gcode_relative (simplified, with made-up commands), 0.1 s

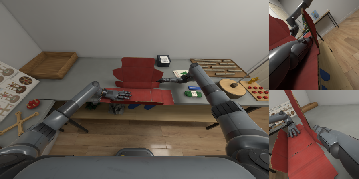R 555 -243 831, -62 56 -54, 69 72 -5, 28, tips 58 103 74, 33 142 97, 6 153 101, -22 144 97. L 511 121 728, 1 -40 -92, -2 92 -40, 30, tips 58 -103 74, 34 -145 94, 6 -155 99, -22 -146 95. Base. Head 0 52. Camera 123 0 1370, 62 0 -78, 0 -100 0

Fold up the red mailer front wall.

T1 G91 G1 X-3.7 Y3.5 Z2.3 A2.4 B4.8 C-2.5 S27.8
T2 G91 G1 X0.0 Y0.0 Z0.0 A0.0 B0.0 C0.0 S15.2
T2 M100 (index) -0.1 1.5 0.7
T2 M100 (ring) 0.0 0.3 1.0
